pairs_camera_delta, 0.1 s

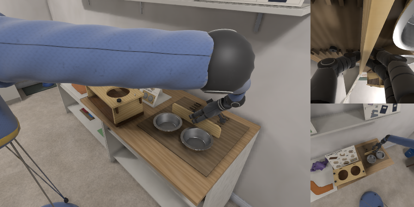R 223 74 988, -50 36 79, -71 36 -61, 4, tips 0 -13 176, 15 13 178, -15 14 178. Base. Camera 685, 0 -83 -56

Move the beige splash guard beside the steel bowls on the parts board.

position x=+0 y=+2 z=+2 grip=-4 thumb thumb_x=+0 thumb_y=+12 thumb_z=-5 index index_x=+0 index_y=-10 index_z=-4 middle middle_x=+0 middle_y=-10 middle_z=-4 | base forward=+0 left=+0 turn_left=+0.0
